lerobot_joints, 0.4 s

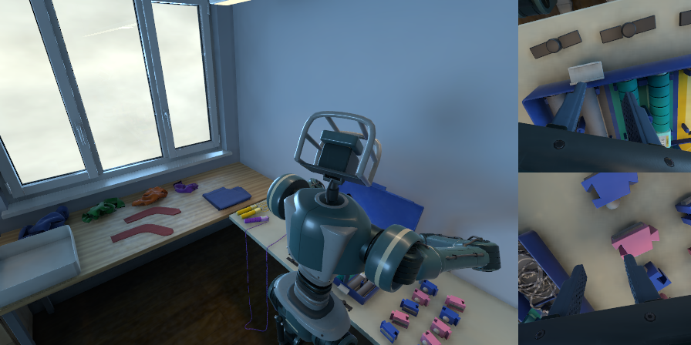R joints 81 26 -118 75 90 -57 -115, 508 -164 105, 1 0 -100, -25 -97 0, 46. L joints 70 21 -118 113 57 -68 78, 272 54 85, -1 1 -100, 43 90 0, 44. Torso joints 501. Base. Camera -577 -422 1064, 55 71 -44, 79 -61 -1
{"right_j1.pos": 81.2, "right_j2.pos": 25.9, "right_j3.pos": -117.7, "right_j4.pos": 74.8, "right_j5.pos": 89.9, "right_j6.pos": -57.2, "right_j7.pos": -114.7, "right_grip.pos": 42, "left_j1.pos": 69.8, "left_j2.pos": 20.9, "left_j3.pos": -118.0, "left_j4.pos": 113.1, "left_j5.pos": 57.1, "left_j6.pos": -67.9, "left_j7.pos": 78.3, "left_grip.pos": 40, "t1.pos": 501.4, "forward.pos": 0.0, "left.pos": 0.0, "turn_left.pos": 0.0}

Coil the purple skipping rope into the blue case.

{"right_j1.pos": 81.2, "right_j2.pos": 25.8, "right_j3.pos": -117.7, "right_j4.pos": 74.8, "right_j5.pos": 89.9, "right_j6.pos": -57.2, "right_j7.pos": -114.7, "right_grip.pos": 42, "left_j1.pos": 69.9, "left_j2.pos": 21.0, "left_j3.pos": -118.0, "left_j4.pos": 113.2, "left_j5.pos": 57.1, "left_j6.pos": -67.8, "left_j7.pos": 78.1, "left_grip.pos": 40, "t1.pos": 501.4, "forward.pos": -1.1, "left.pos": 27.5, "turn_left.pos": 0.0}
